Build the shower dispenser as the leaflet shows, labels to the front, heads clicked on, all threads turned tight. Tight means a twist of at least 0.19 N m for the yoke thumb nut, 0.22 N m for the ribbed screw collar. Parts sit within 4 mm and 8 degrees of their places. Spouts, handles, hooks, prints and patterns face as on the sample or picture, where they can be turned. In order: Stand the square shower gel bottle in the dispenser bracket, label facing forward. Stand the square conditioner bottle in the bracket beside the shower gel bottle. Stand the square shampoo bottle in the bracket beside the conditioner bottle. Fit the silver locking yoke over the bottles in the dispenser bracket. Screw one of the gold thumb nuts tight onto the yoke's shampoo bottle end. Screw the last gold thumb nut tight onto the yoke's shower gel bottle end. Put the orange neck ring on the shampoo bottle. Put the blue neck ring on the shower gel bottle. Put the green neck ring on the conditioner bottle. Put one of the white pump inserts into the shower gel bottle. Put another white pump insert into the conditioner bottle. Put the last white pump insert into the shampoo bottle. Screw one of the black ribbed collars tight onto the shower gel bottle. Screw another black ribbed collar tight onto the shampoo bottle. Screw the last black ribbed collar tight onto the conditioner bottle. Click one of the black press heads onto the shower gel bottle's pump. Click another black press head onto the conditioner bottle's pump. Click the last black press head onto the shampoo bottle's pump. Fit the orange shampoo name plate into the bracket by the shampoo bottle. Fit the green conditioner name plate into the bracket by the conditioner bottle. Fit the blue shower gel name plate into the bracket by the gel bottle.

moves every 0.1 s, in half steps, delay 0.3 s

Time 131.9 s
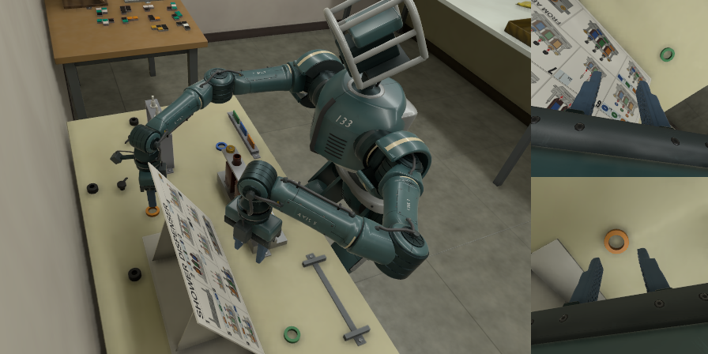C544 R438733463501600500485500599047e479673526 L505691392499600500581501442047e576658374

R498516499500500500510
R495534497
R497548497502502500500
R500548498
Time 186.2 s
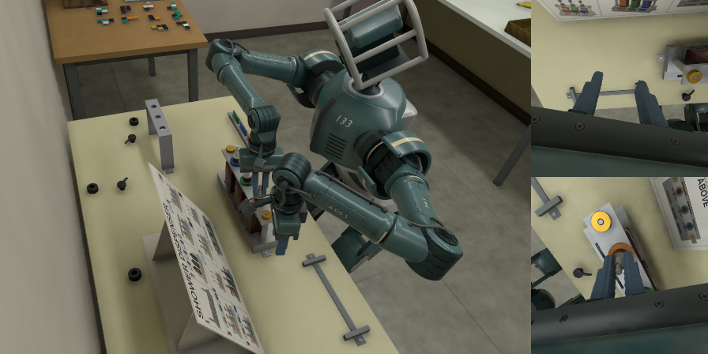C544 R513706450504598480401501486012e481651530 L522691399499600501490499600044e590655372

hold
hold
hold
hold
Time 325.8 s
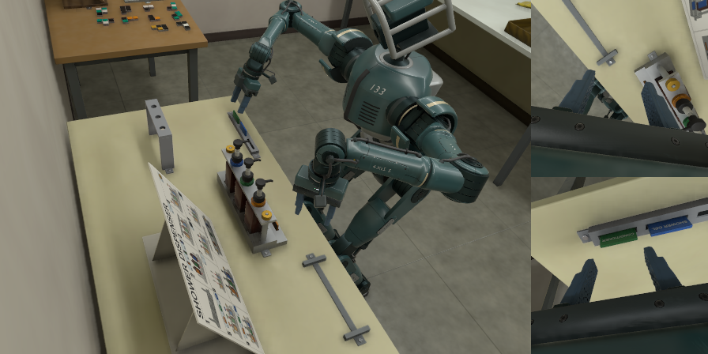C544 R493729579469594486540499408063e537670657 L542691420499600500408500540063e617648416

R500538500
R500526500
R500512500
R500504500
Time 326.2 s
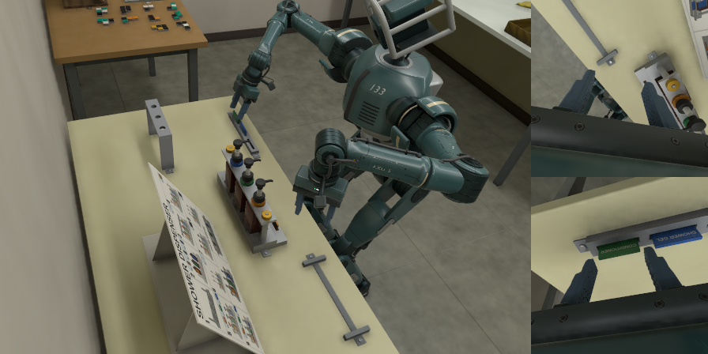C544 R493737579470594487540500408063e535670656 L542691420499600500408500540063e617648416

hold
hold
R500500500500500500487
hold
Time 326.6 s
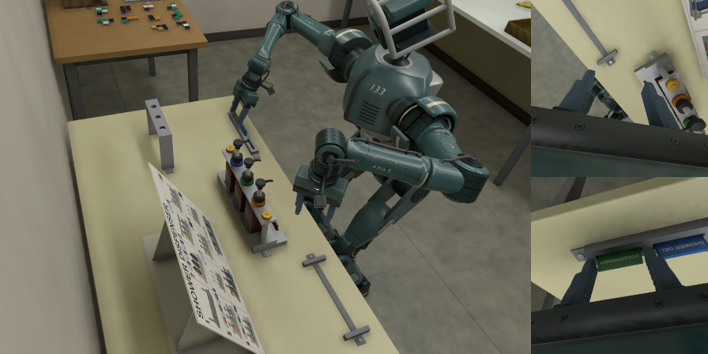C544 R493740579470594487540500408063e534670655 L542691420499600500408500540063e617648416

hold
hold
hold
R500500500500500500494
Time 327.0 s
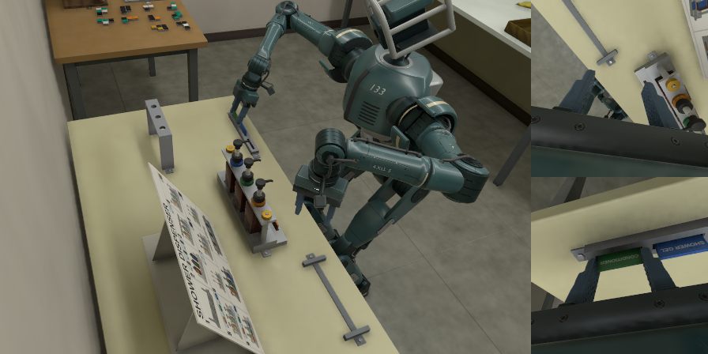C544 R493740579470594487540500408055e534670655 L542691420499600500408500540063e617648416

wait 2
R500480500
R501458496
R506442476
R512438449
R518450425e444462444
R522470408e433456426
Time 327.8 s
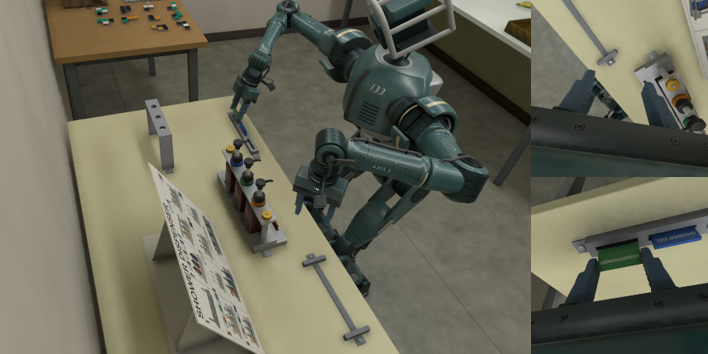C544 R494730576469594487540500408055e534669655 L542691420499600500408500540063e617648416

R524488399e431458410
R524496399 Le502494501
R525502398
R525506396
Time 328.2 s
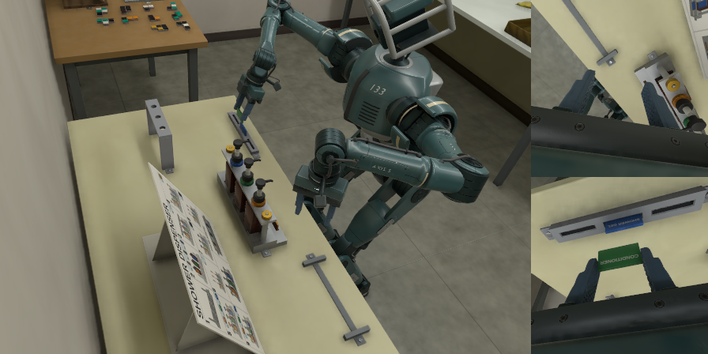C544 R498725559470594487540500408055e520660640 L542691420500600500408500540063e617649416

R523508397
R524506399
R525506398
R525506396
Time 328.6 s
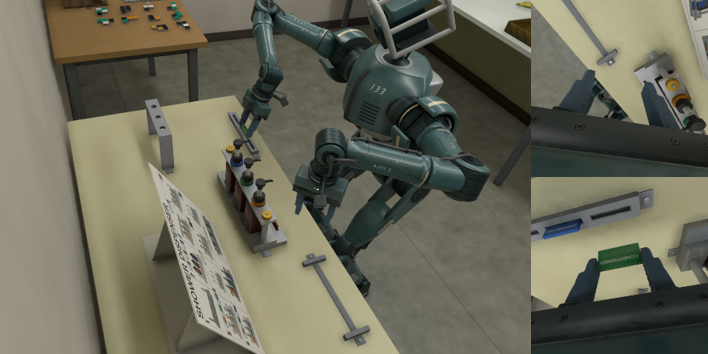C544 R504726534470594488540501408055e509656616 L542691420500600500408500540063e617648416

R525508396
R525508398
R524508401e511504398
R524508399
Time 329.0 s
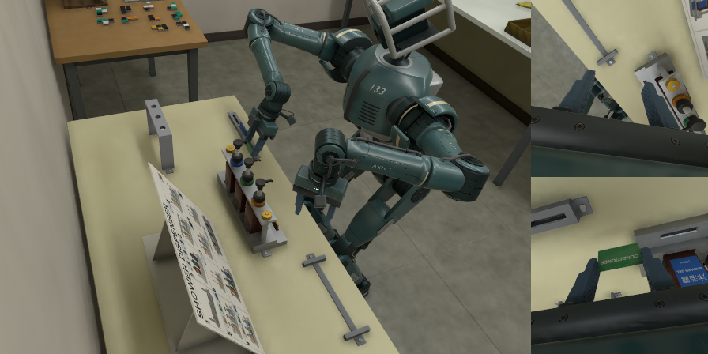C544 R508727514470594488539501408055e506656592 L542691420500600500408500540063e617648416

R524508399
R524512401
R521514412
R518516425
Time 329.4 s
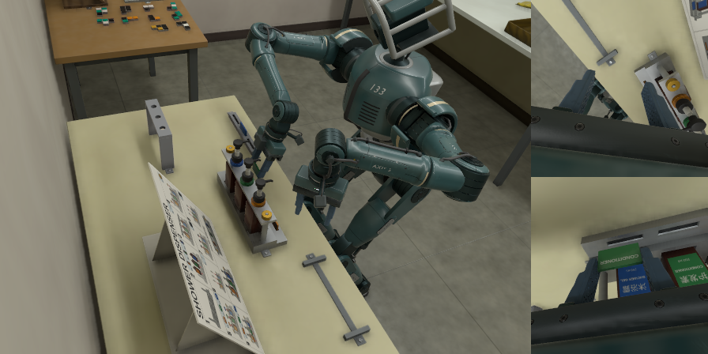C544 R515730490470595488539501408055e510658569 L542691420500600500408500540063e617648416

R512518449
R505522472
R501514489
hold
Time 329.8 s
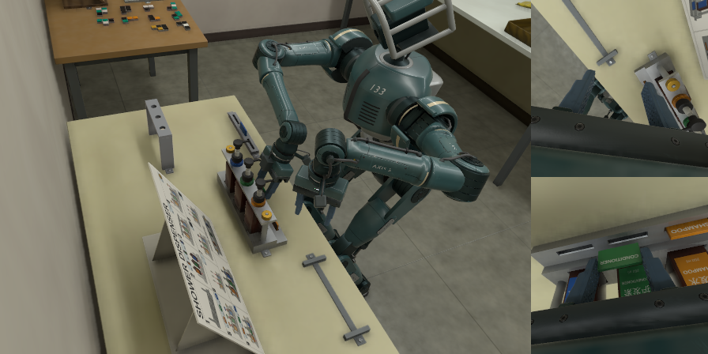C544 R518733476470594487540501408055e516663554 L542691419499600500408500540063e617648416

R500500500
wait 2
R500504500
R500508500
R500510500499500502500
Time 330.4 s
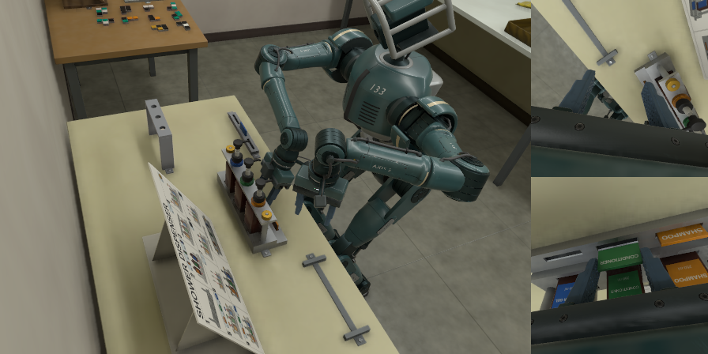C544 R518735475470594487540500408055e517664553 L542691420499600500408500540063e617648416

R500510500
R500510502500500500500
R500510500
R500510500
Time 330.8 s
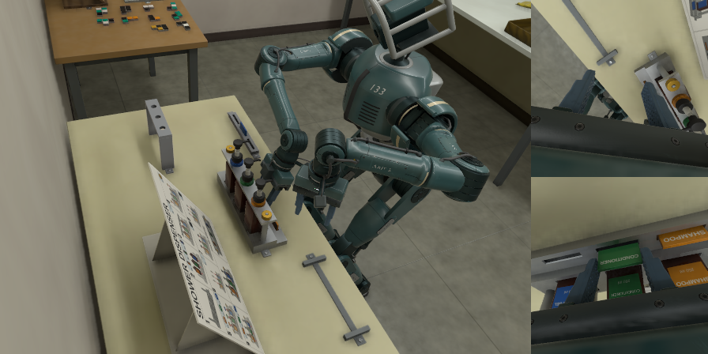C544 R518737475469594486540500408055e517665553 L542691420499600500408500540063e617648416

R500510500
R500510500
R500508500
R500504500
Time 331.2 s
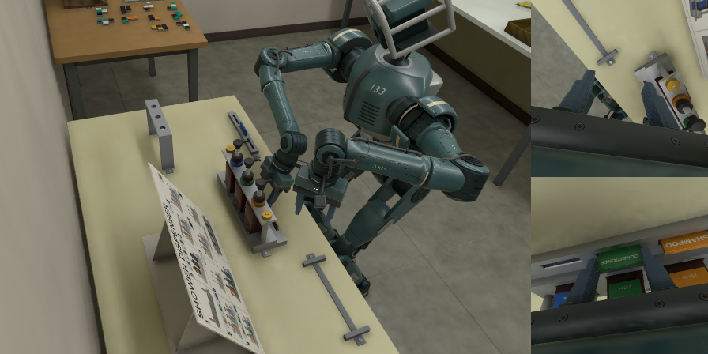C544 R518739475469594487540500408055e517666552 L542691420499600500408500540063e617648416

R500502500
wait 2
R500502500500500500510
R500502500500500500508
hold
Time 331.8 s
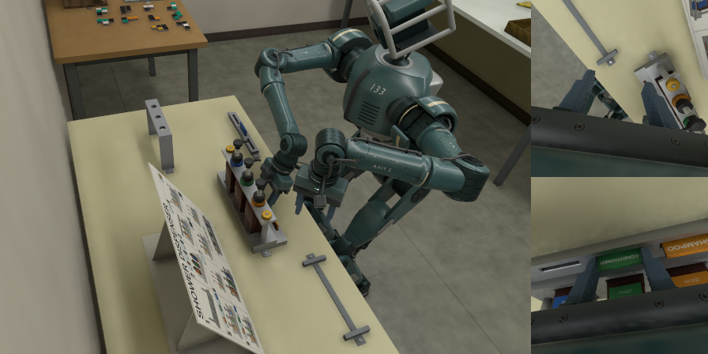C544 R518740475469594487540500408055e517667552 L542691420499600500408500540063e617648416

hold
R500488500
R500468500
R497448513
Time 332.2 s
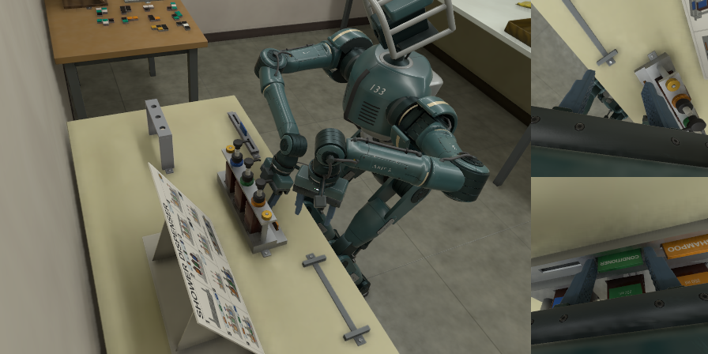C544 R518740475469594487540500408063e517667552 L542691420499600500408500540063e617648416

R493436537
R485440564
R481458587
R478478601
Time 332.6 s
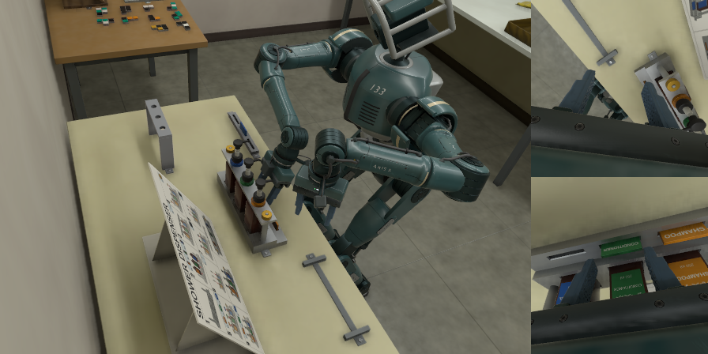C544 R518730478469594487540500408063e515661556 L542691419499600500408500540063e617648416

R479492604
R478502607
R478506607
R478510609e493498609
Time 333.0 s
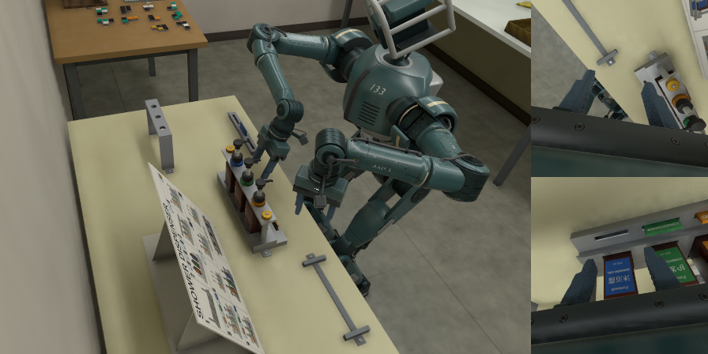C544 R513724501469594486540500408063e508655576 L542691420499600500408500540063e617648416

R478510607e502496611
R478508607
R479508604
R478510607
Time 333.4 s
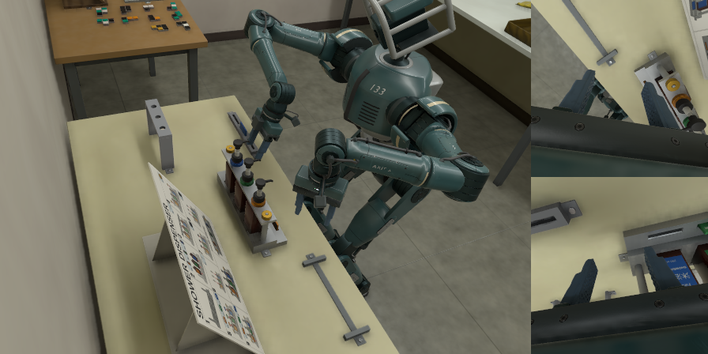C544 R508725522469594486540500408063e507655600 L542691420499600500408500540063e617648416

R477508605
R480508600
R482508591
R485506572
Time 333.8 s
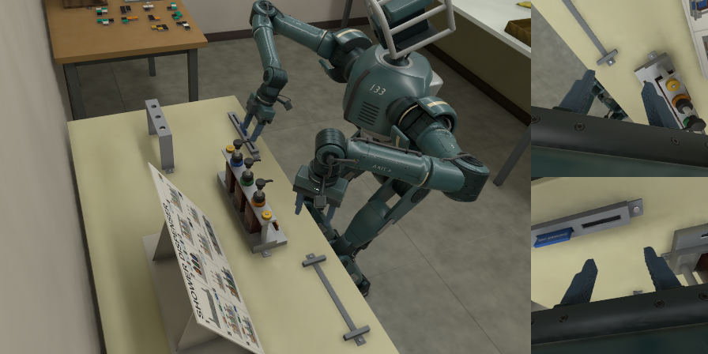C544 R504727545469594486540500408063e512658625 L542691420499600500408500540063e617648416

R489504552
R493502531
R497502513
hold
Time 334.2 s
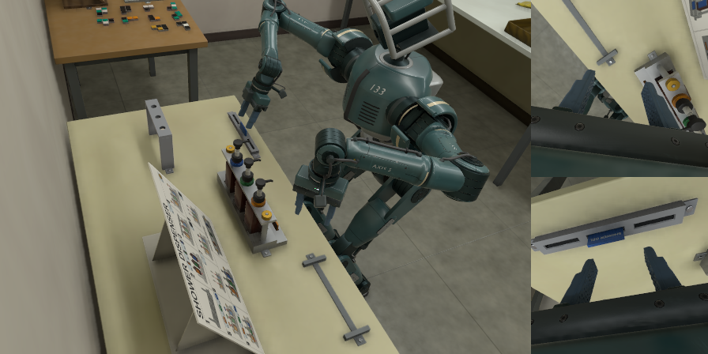C544 R501728561469594486540500408063e522663642 L542691420499600500408500540063e617648416

R500500500500500498500
hold
hold
R500514498e497496495
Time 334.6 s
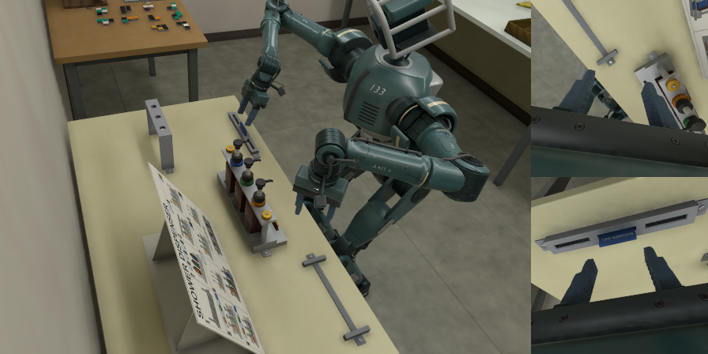C544 R500728562469594486540500408063e523664644 L542691420499600500408500540063e617648416

R500530498
R500540500
R500544502
R500538502
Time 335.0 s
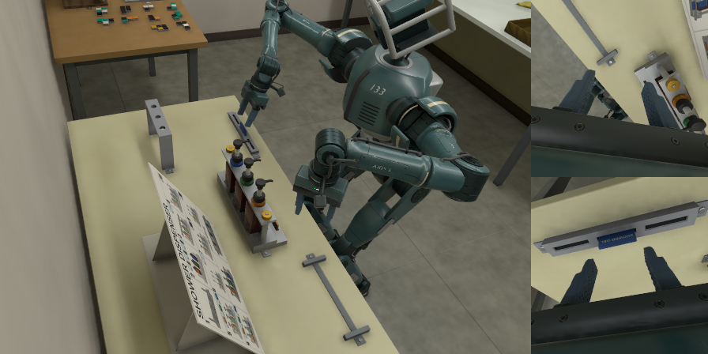C544 R500732562470594486540499408063e523664643 L542691420499600500408500540063e617648416

R500526500
R500512498
hold
hold
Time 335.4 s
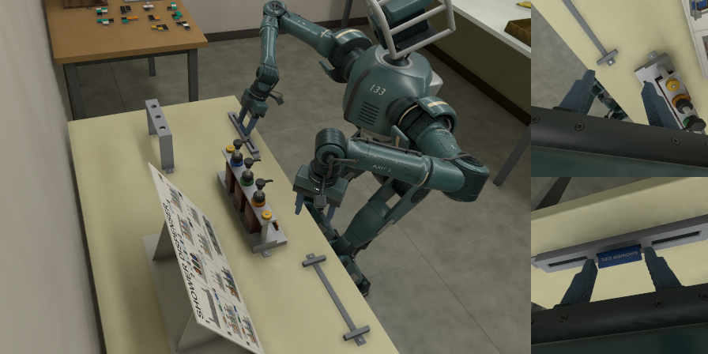C544 R500739562470594486540499408063e521666642 L542691420499600500408500540063e617648416

hold
R500500500500500500487
hold
hold
hold
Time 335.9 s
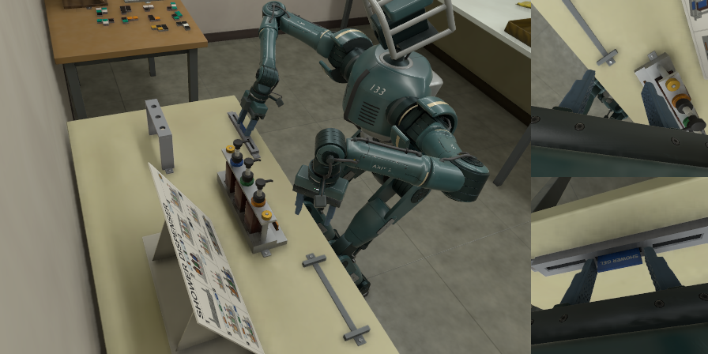C544 R501740562470594486540499408058e521667642 L542691420499600500408500540063e617648416

hold
R500500500502500500494
hold
R500500500500500500500
hold
R502490500
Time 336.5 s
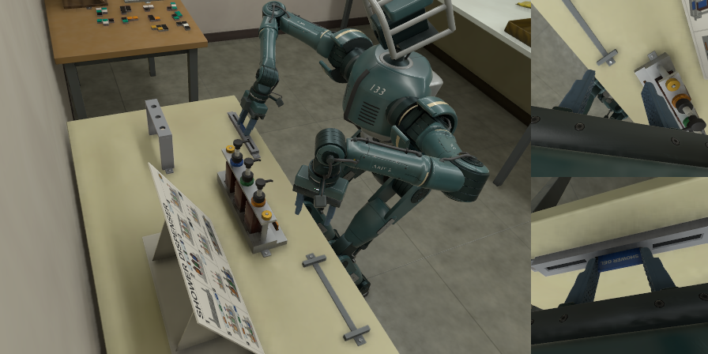C544 R501740562470594487540500408055e521666641 L542691420499600500408500540063e617648416

R501472496
R503464472
R508470436
R511480408e446470404
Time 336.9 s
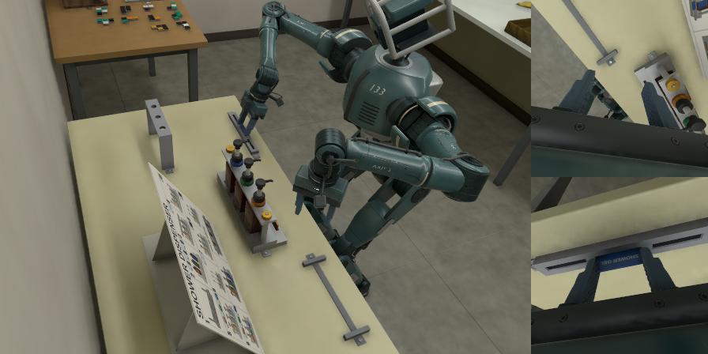C544 R501737562470594486540500408055e521666642 L542691420500600500408500540063e617648416

R515488397
R516490393
R516494393
R516496393
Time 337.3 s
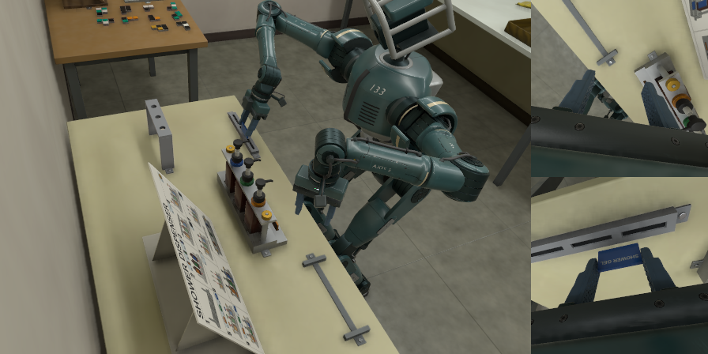C544 R503732547470594487540500408055e511660624 L542691420500600500408500540063e617648416

R516496393
R516498393e494498388
R514500395e503500390
R513502399e508504403
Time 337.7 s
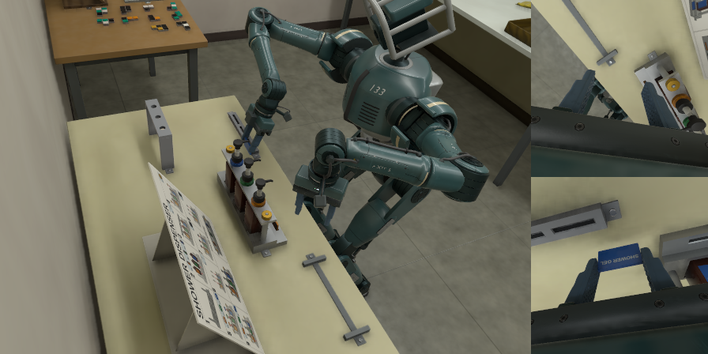C544 R506731524470595487539500408055e506659599 L542691420499600500408500540063e617648416

R512506412
R510510433
R506518457
R501516479
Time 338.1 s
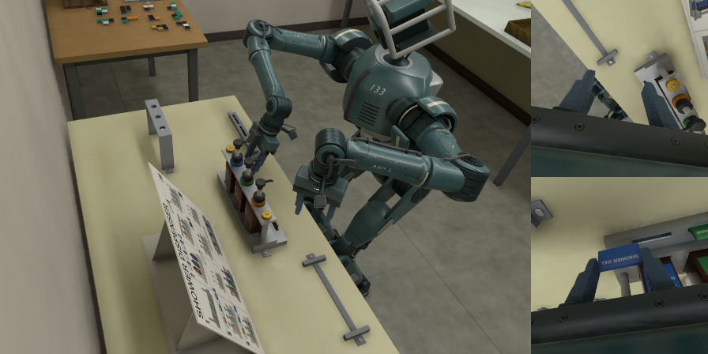C544 R509732502470594487539500408055e507660577 L542691420500600500408500540063e617648416

R500508494
R500502500
hold
hold
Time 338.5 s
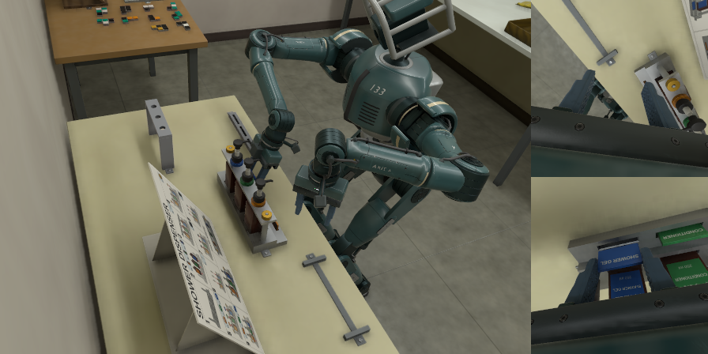C544 R510735494470594487540500408055e508662572 L542691420500600500408500540063e617648416

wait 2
R498504500
R498508500
R498510500
R500510500
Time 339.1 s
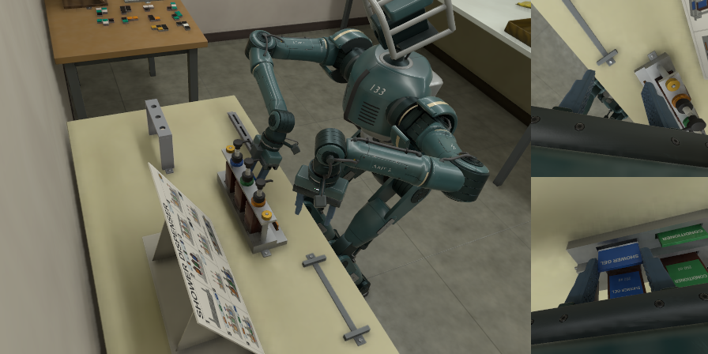C544 R510735494470594487540500408055e508663572 L542691420499600500408500540063e617648416

R500510500
R500508500
R500508500
R500510500
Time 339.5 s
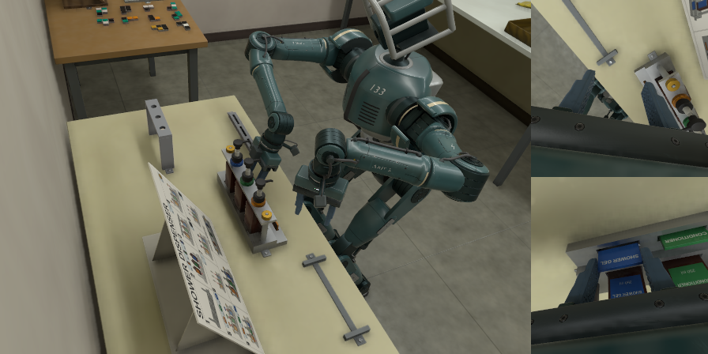C544 R510737494470594487540500408055e508664571 L542691420499600500408500540063e617648416

R500510500
R500510500
hold
hold
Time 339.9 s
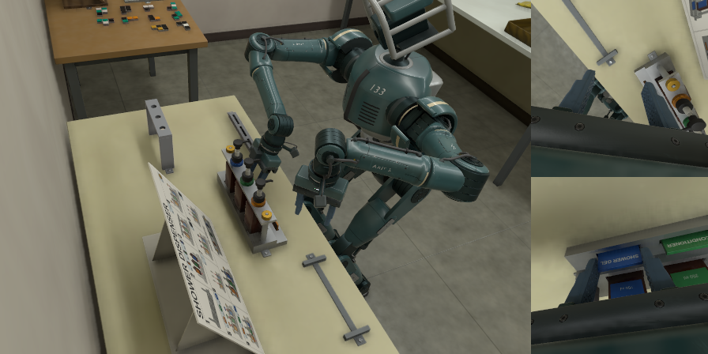C544 R510739494470594487540500408055e508665571 L542691420499600500408500540063e617648416

hold
R500502500502500500510
R500502500502500500508
hold
hold
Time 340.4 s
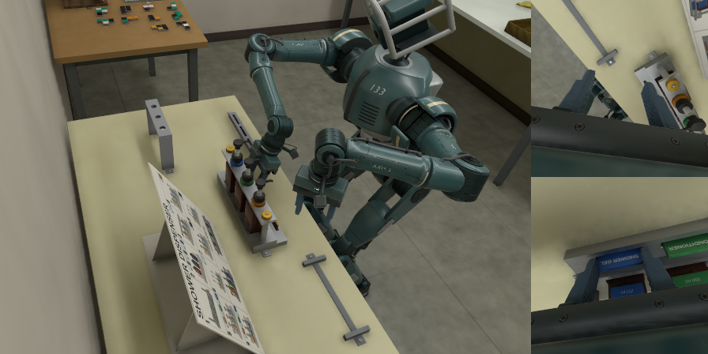C544 R510740494470594487540500408055e508665571 L542691420499600500408500540063e617648416

R500490500
R500472500
R500452508500500498500
R496436526
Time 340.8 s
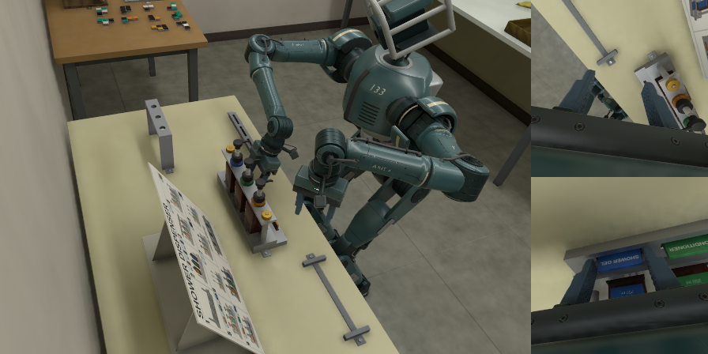C544 R510739494470595487540500408063e508665571 L542691420500600500408500540063e617648416

R490434550503500495500
R487444571504502491500
R486462588505500488500
R485474595507500486500
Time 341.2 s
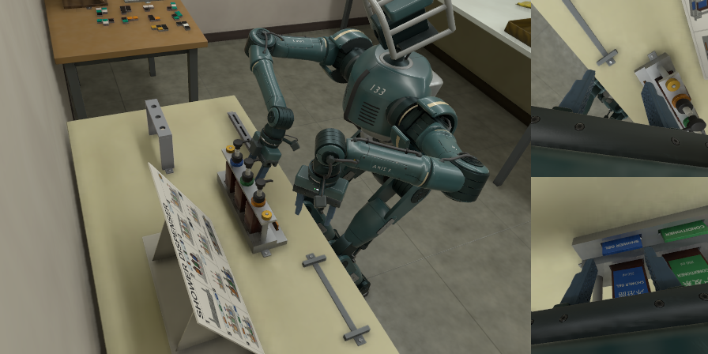C544 R509729498471595487540500408063e507658578 L542691420499600500408500540063e617648416

R484480599507500486500
R484486599507500486500e507496597
R484492599505500488500e514498594
R482494600505500488500
